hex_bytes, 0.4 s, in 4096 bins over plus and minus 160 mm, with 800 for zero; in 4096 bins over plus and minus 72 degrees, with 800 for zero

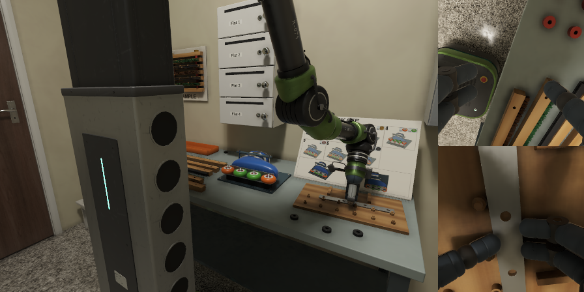R 444 414 742, 1 100 6, 52 -5 85, 16, tips 0 -18 128, 12 16 131, -12 15 131. L -423 261 1060, 0 100 0, 36 0 93, 65, tips 0 42 146, 12 -40 147, -12 -41 146. Base. Camera 426, -1 26 97, 100 3 0

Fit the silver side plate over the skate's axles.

7FF80A7A5800800800FDC80081D7E88007E57F28007E57F28008008008008008007B7800800800800800800800800800800800800
